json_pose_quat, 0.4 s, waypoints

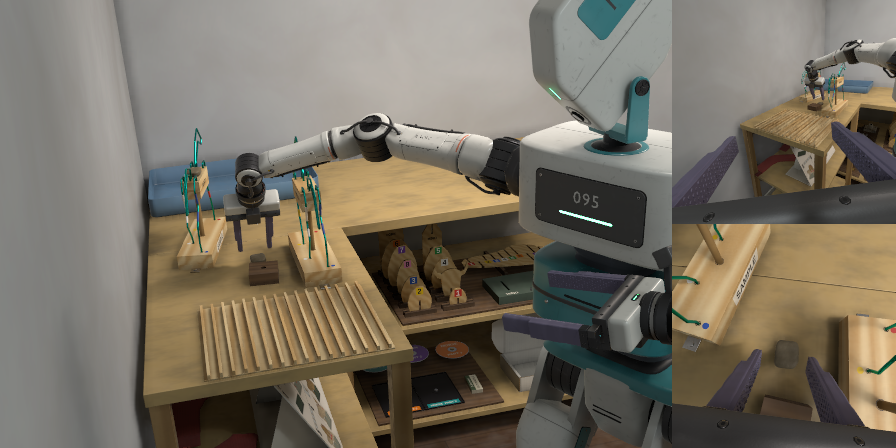R 248 -871 881, -22 -41 -89, -87 49 -1, 61. L 349 54 1088, 16 -98 -15, -98 -17 8, 128. Base. Camera 1200 683 1639, -57 -73 -37, -77 64 -7
{"right": {"position": [0.248, -0.871, 0.881], "rotation": [0.201, 0.488, -0.840, 0.125], "gripper": 0.061}, "left": {"position": [0.349, 0.054, 1.088], "rotation": [0.441, 0.597, -0.469, 0.479], "gripper": 0.128}, "base": [0.000, 0.000, 0.000]}

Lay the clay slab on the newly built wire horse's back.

{"right": {"position": [0.235, -0.883, 0.840], "rotation": [0.213, 0.517, -0.818, 0.134], "gripper": 0.062}, "left": {"position": [0.349, 0.054, 1.089]}}
